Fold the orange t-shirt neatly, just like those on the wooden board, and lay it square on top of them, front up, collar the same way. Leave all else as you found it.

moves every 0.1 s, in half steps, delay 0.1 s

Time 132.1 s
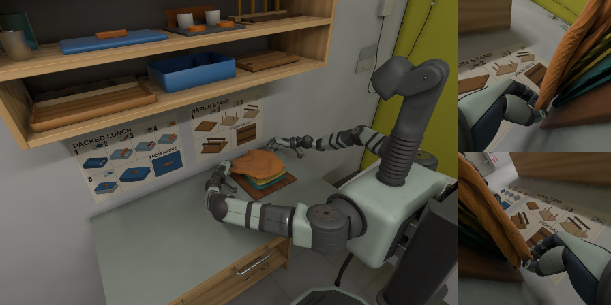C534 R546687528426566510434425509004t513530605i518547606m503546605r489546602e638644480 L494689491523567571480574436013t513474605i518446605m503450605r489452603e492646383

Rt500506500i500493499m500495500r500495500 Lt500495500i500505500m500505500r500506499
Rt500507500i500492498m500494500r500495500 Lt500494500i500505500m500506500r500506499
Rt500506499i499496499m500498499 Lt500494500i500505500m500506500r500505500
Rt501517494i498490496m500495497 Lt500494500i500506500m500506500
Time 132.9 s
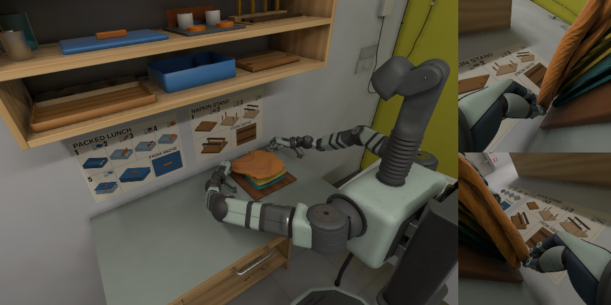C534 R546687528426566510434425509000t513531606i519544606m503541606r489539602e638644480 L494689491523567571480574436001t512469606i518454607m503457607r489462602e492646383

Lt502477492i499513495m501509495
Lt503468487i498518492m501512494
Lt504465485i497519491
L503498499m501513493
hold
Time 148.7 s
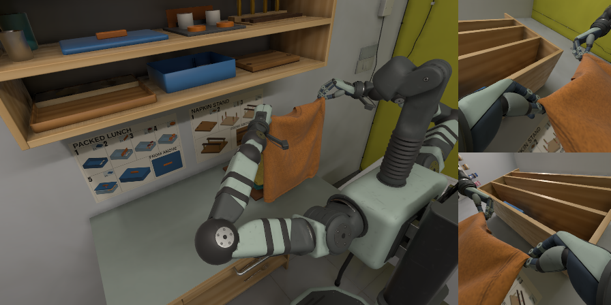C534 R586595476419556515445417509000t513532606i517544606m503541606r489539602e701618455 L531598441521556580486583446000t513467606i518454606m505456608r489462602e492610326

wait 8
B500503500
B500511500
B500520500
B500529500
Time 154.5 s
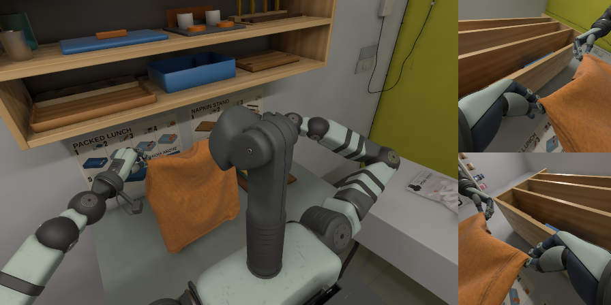C534 R495595419418556515445417509000t513532606i517544606m503541606r489539602e611618398 L441598384521555581486583446000t513467606i518454606m505456608r489462602e401610269

R492500509501502512500 L492500509512498499500
R489502515503504514500 L487502514514496497500
R488502519503504514500 L483504519515496496500
R483502523504504517500 L481502524517496496500
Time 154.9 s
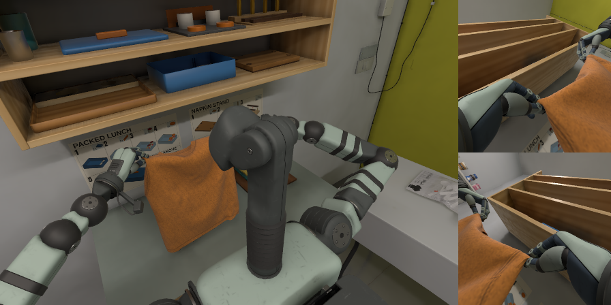C534 R493595422414548517452413509000t513532606i517544606m503541606r489539602e610619398 L438598387520549585489587453000t513467606i518454606m505456608r489462602e400612270

R480502531505506519500 L479502528519494497500
R478502536503506514500 L476502535514494497500
R474500539501506507500 L473502541507494499500
R470500544501506503500 L473500543503494499500
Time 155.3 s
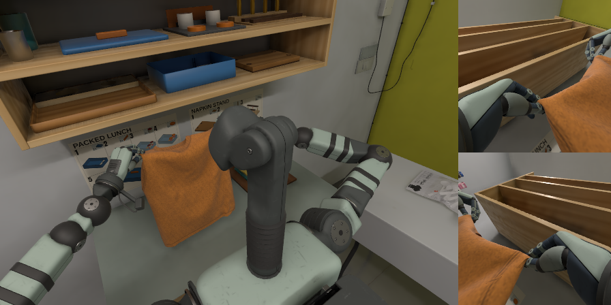C534 R488596429410538522463407509000t513532606i517544606m503541606r489539602e607618402 L433598394518538591492593463000t513467606i518454606m505456608r489462602e398612276

R469498545501506503500 L472500544503494499500
R468498547501506503500 L470500548503494499500
R468500549501504503500e458486525 L468500549502494501500
R468500549501504503500e456490526 L467498551502494501500
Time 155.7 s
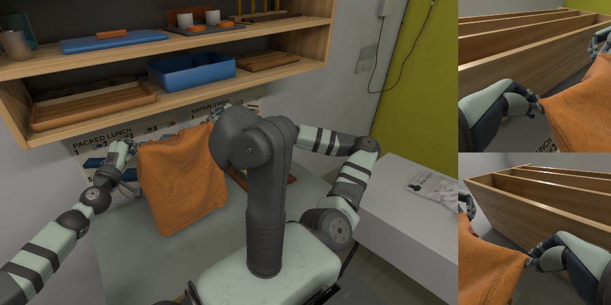C534 R481596440411536526465407510000t513532606i517544606m503541606r489539602e599612406 L427598405514536592495593464000t513467606i518454606m505456608r489462602e398609285

R468498549501506503500 L467498551503496499500
R468498549501506503500 L469498550503496499500
R468500549499506502500 L468500549502494501500
R468498549499506502500 L468500547502494501500
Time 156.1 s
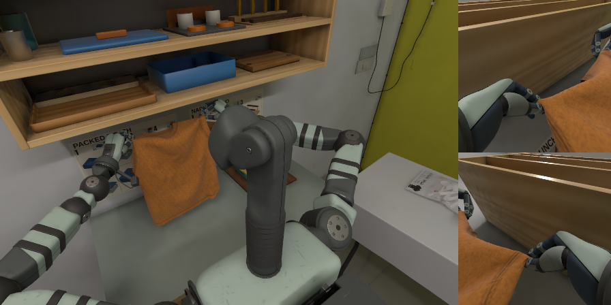C534 R474596452411535530467406510000t513532606i517544606m503541606r489539602e590610412 L419599417511535593496594465000t513467606i518454606m505456608r489462602e398607295

R468498547501506503500 L470500548502494501500
R468500547500506500500 L470498548502494501500
R468500547500506500500 L468498547500494500500
R468498547500506500500 L469500545500494500500
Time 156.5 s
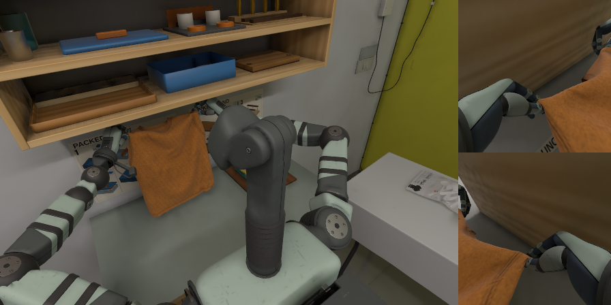C534 R466596463412534533468406512000t513532606i517544606m503541606r489539602e579608415 L411599429507534594497594466000t513467606i518454606m505456608r489462602e400606306

R469500545500506500500 L471500546502494501500e510514552
R470500544 L472500544500494500500e512516553
R473500543501506503500 L473500541500494500500
R476500535 L478498536
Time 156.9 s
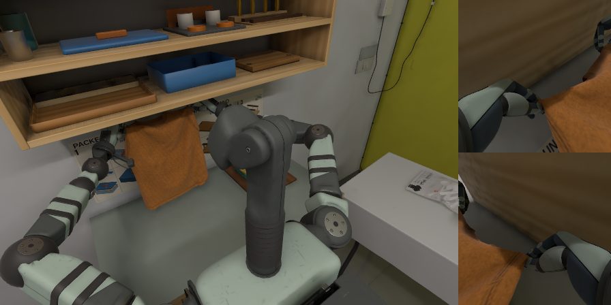C534 R459596475414535536468406513000t513532606i517544606m503541606r489539602e568608418 L404599440503534594499594466000t513467606i518455606m505456608r489462602e402608316

R480498531500504500500 L482498531500496500500
R482498525500504500500 L484500526500496500500
R487498520500504500500 L487498520
R489498515 L489498515502498501500
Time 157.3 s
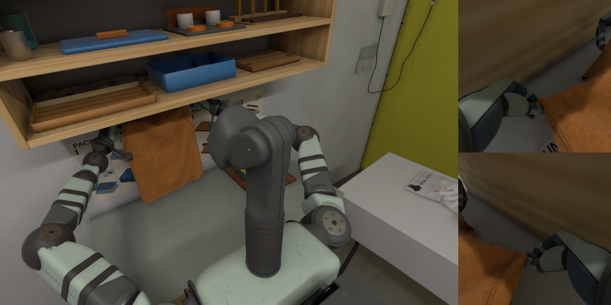C534 R454597483415534539469406514000t513532606i517544606m503541606r489539602e558609420 L399599448500534594500594466000t513467606i518455606m505456608r489462602e405609325

R492500509 L493498510
L498500504500498500500
R501498498
hold
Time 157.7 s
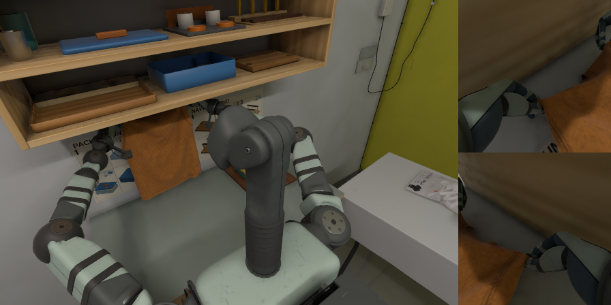C534 R452597486415534540469406515000t513532606i517544606m503541606r489539602e554610420 L397600451499534594500594466000t513467606i518455606m505456608r489462602e407610329

hold
hold
hold
hold
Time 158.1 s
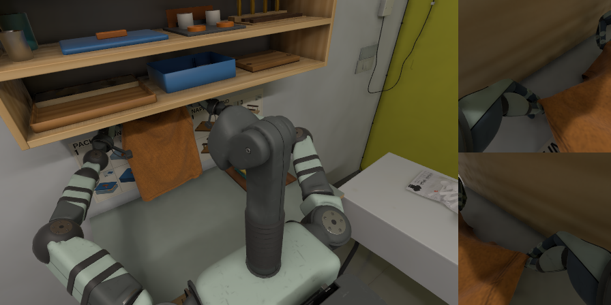C534 R452597486415534540469406515000t513532606i517544606m503541606r489539602e554610420 L397599451499534594500594466000t513467606i518455606m505456608r489462602e407610328

hold
hold
hold
hold
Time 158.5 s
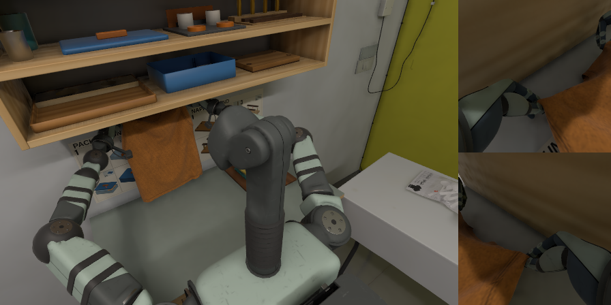C534 R452597486415534540469406515000t513532606i517544606m503541606r489539602e554610420 L397600451499534594500594466000t513467606i518455606m505456608r489462602e407610328

hold
hold
hold
hold
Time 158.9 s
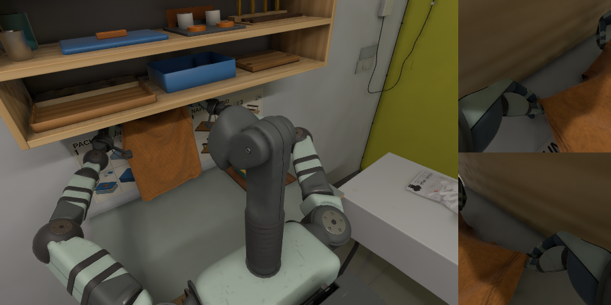C534 R452597486415534540469406515000t513532606i517544606m503541606r489539602e554610420 L397600451499534594500594466000t513467606i518455606m505456608r489462602e407610328

hold
hold
hold
hold
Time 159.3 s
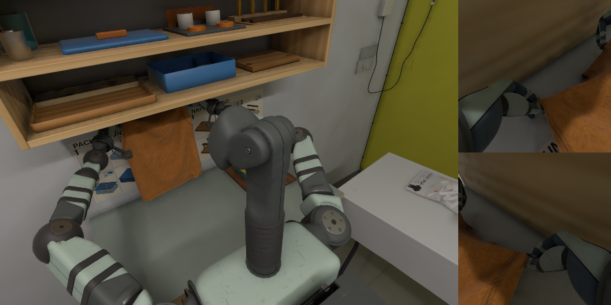C534 R452597486415534540469406515000t513532606i517544606m503541606r489539602e554610420 L397600451499534594500594466000t513467606i518455606m505456608r489462602e407610328

hold
hold
hold
hold
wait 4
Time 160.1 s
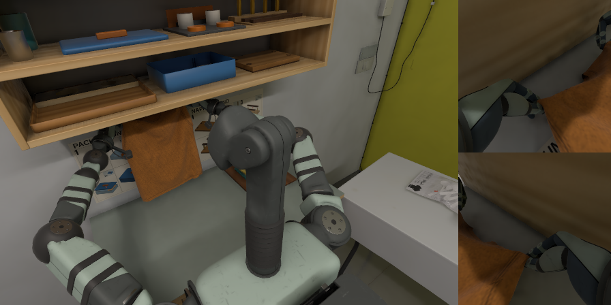C534 R452597486415534540469406515000t513532606i517544606m503541606r489539602e554610420 L397600451499534594500594466000t513467606i518455606m505456608r489462602e407610328

hold
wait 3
R504504495 L504504495498500499500
R508510492499502497500 L506510492
R512516488 L509514489497500501500
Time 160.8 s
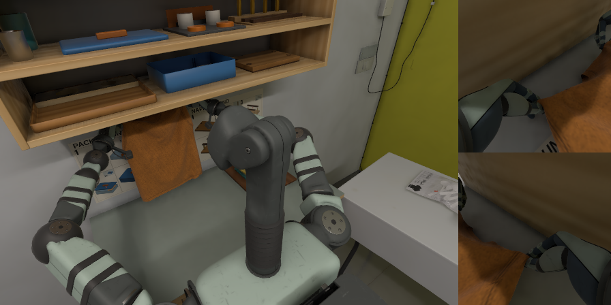C534 R452598486415535540469406515000t513532606i517544606m503541606r489539602e554611420 L398601451499535594501594465000t513467606i518455606m505456608r489462602e407610328

R514518482499500497500 L514520484496500500500
R516522479498498495500 L516524479494502499500
R518524473497496492500e530504500 L516524472491504500500
R522524466495496491500 L519520467489504500500
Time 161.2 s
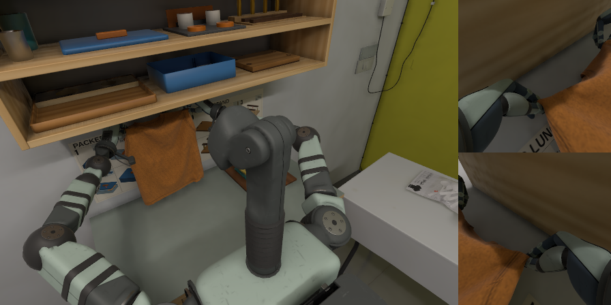C534 R455603482417538539465408516000t513532606i517544606m503541606r489539602e560610420 L400606447500539592500592461000t513467606i518454606m505456608r489462602e405610324

R526522461496496489500 L523520462489504500500
R527520459496494489500 L527520459489506500500
R525522458496494489500 L524520460489506500500e488500467
R523524462496494489500 L522522464488506501500
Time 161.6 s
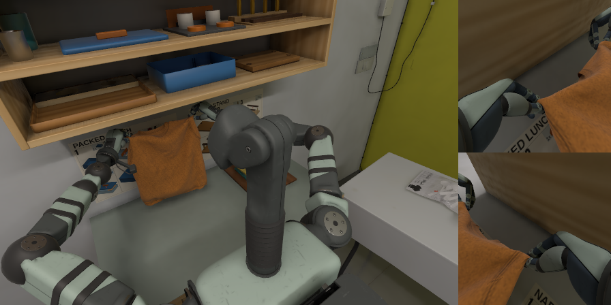C534 R460609474418546535458411518000t513532606i517544606m503541606r489539602e569609418 L405611439503546589498589454000t513467606i518454606m505456608r489462602e402607316

R522524464497494488500 L522524464487506501500
R525522463497494488500 L523522462487506501500
R526524461494494489500 L523522462488506501500
R523524462494494489500 L523522462488506501500
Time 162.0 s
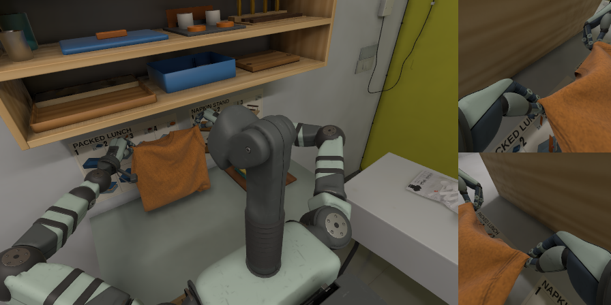C534 R465614466421554530450416519000t513532606i517544606m503541606r489539602e578608416 L410616431507554584495584446000t513466606i518454606m505456608r489462602e400606308

R522524464497494488500 L522524464487506501500
R522526464497496488500 L522526466487506501500
R522526464497496488500 L523524467487504501500
R524524465497494488500 L522524464488504501500
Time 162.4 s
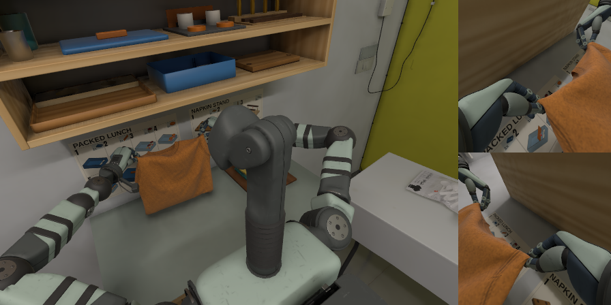C534 R470621458425562525442421519000t513532606i517544606m503541606r489539602e584607413 L415623423509562578492578438000t513466606i518454606m505456608r489462602e399605302

R522526464496494489500 L522524464488506501500
R520526463496494489500 L522526466488506501500
R522528466497494488500 L521528468488506501500
R522528466497494488500 L521526468488506501500
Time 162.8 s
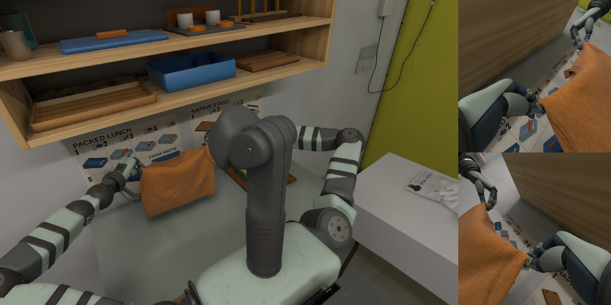C534 R475627450430569520434427519000t513532606i517544606m503541606r489539602e590608411 L420629416511569572489573432000t513466606i518454606m505456608r489462602e399604296

R522528466499494488500e520512494 L522526466488506501500e496508483
R522530466499494488500 L522528466488506503500
R522530466497494488500 L521530468488506503500
R522528466497494488500 L523528468488506501500
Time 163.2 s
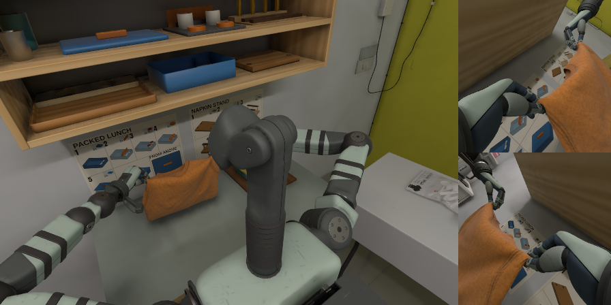C534 R480634443436575516427434517000t513532606i517544606m503541606r489539602e595610409 L425635409513575565484566426000t513466606i518454606m505456608r489462602e398605291

R521530468499494488500 L521530468488506501500
R521532468499494488500 L521530468488506503500
R519532467497494488500 L521530468488506503500
R521532468497494488500 L520530469488506501500
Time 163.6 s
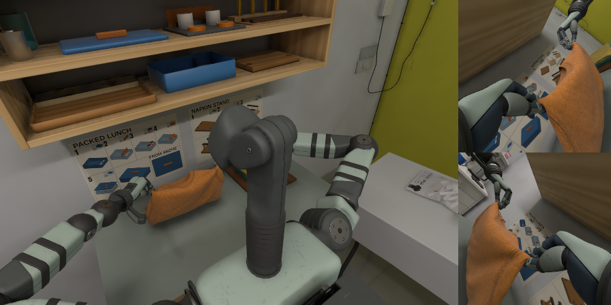C534 R485642435442581512421441515000t513532606i517544606m503541606r489539602e599612407 L429643402514581557480559422000t513466606i518454606m505456608r489462602e398606288

R520532469499494488500 L520530469488506501500
R518532469499494488500 L520532469488506503500
R518532469499494488500 L519534471488506503500
R519534471499494488500 L519532471489508504500
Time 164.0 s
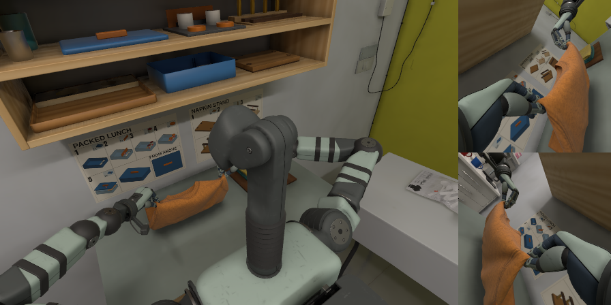C534 R489649429449586508415449512000t513532606i517544606m503541606r489539602e602614405 L433650395515586549475551418000t513466606i518454606m505456608r489462602e398606285

R519534471499494488500 L519532471489508504500
R518534469499494488500 L518534473489506504500
R517536470499494488500 L518534473489506504500
R516536472499494488500 L518536473489506504500
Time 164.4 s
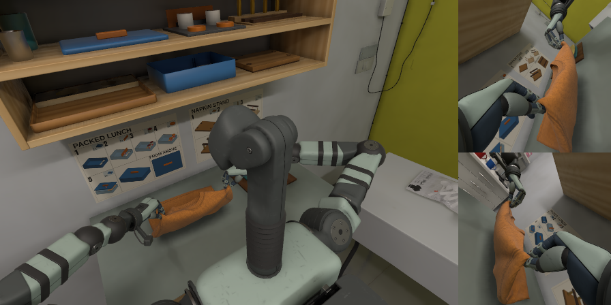C534 R493658422457590504410456508000t513532606i517544606m503541606r489539602e604616404 L437658389515590541469543415000t513466606i518454606m505456608r489462602e398607285

R516538472499494487500 L518536473489506504500
R516538472501494487500 L518536473488506503500
R516536472500494489500 L518536473488506503500
R516538472499494488500 L518538475489506504500
